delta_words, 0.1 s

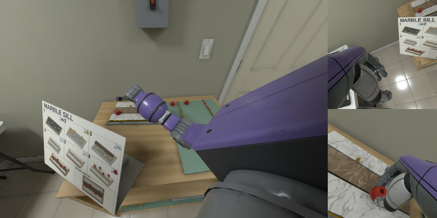R -150 479 538, -1 100 0, 3 0 100, 17, tips 15 31 124, 24 64 125, 6 63 124, -10 41 57. L -557 32 18, 14 91 -40, 30 -42 -85, 30, tips 15 -24 125, 23 -69 125, 6 -69 125, -10 -40 66. Base. Head -49 41. Camera 535, 0 66 75, 100 0 0

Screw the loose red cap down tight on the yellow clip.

R down 1 away 2 cw 30 close 15t502511496i499495498m500497498r500500500 L away 1 close 1t500500500m500500501r500500500 B500500500 E501500
